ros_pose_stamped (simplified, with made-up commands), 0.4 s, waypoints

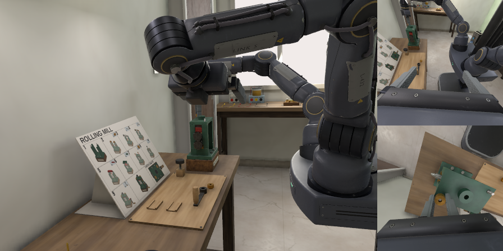R 585 -375 236, 0 0 -100, -44 90 0, 25. L 358 349 389, -15 -87 -47, -99 16 2, 110. Base. Camera 232 996 459, 28 -94 -19, -96 -27 -5
right_pose: {position: {x: 0.5853, y: -0.3749, z: 0.2356}, orientation: {x: 0.226, y: -0.974, z: -0.002, w: 0.002}}
right_gripper: {position: 0.0246}
left_pose: {position: {x: 0.3582, y: 0.3491, z: 0.3888}, orientation: {x: 0.559, y: -0.650, z: 0.326, w: 0.399}}
left_gripper: {position: 0.1100}
base: {forward: 0.0000, left: 0.0000, turn_left: 0.000}

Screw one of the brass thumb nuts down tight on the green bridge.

right_pose: {position: {x: 0.5854, y: -0.3749, z: 0.2356}, orientation: {x: 0.227, y: -0.974, z: -0.002, w: 0.003}}
right_gripper: {position: 0.0396}
left_pose: {position: {x: 0.3584, y: 0.3495, z: 0.3887}, orientation: {x: 0.559, y: -0.650, z: 0.326, w: 0.398}}
base: {forward: -0.0001, left: -0.0001, turn_left: 0.000}
